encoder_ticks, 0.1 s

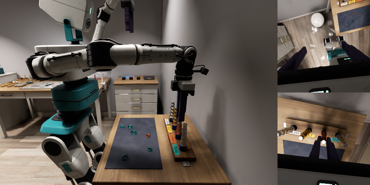R joints 100 21 -104 50 104 -88 21, 616 -207 127, 0 0 -100, 13 -99 0, 20. L joints 168 20 -130 70 155 -115 38, 340 180 514, 0 0 -100, 0 -100 0, 128. Torso joints 361. Base. Camera 511 -769 420, -12 94 -31, 99 12 -2
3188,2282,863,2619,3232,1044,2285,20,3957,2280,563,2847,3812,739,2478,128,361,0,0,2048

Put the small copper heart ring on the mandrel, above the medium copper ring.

3177,2286,863,2626,3226,1056,2289,0,3957,2280,563,2847,3812,739,2478,128,362,0,0,2048
